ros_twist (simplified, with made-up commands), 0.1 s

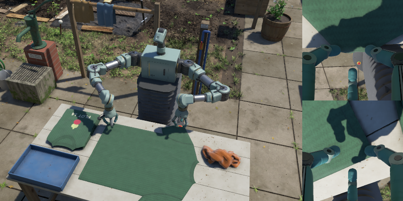R 548 -229 38, 0 0 -100, -86 -51 0, 50, tips 0 -33 146, 28 16 147, -29 16 147. L 412 254 38, 0 0 -100, 46 -89 0, 50, tips 0 33 147, 28 -17 147, -29 -16 146. Base. Camera 1781 409 1523, -71 -19 -68, -27 96 1

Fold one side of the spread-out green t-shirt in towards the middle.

right_twist: {linear: {x: -0.001, y: -0.001, z: -0.006}, angular: {x: 0.00, y: 0.00, z: 0.00}}
right_gripper: {position: 0.050}
right_thumb: {thumb_x: 0.000, thumb_y: 0.000, thumb_z: 0.000}
right_index: {index_x: 0.000, index_y: 0.000, index_z: 0.000}
right_middle: {middle_x: 0.000, middle_y: 0.000, middle_z: 0.000}
left_twist: {linear: {x: 0.005, y: 0.002, z: -0.011}, angular: {x: 0.00, y: 0.00, z: 0.00}}
left_gripper: {position: 0.050}
left_thumb: {thumb_x: 0.000, thumb_y: 0.000, thumb_z: 0.000}
left_index: {index_x: 0.000, index_y: 0.000, index_z: 0.000}
left_middle: {middle_x: 0.000, middle_y: 0.000, middle_z: 0.000}
cmd_vel: {linear: {x: 0.000, y: 0.000}, angular: {z: 0.00}}
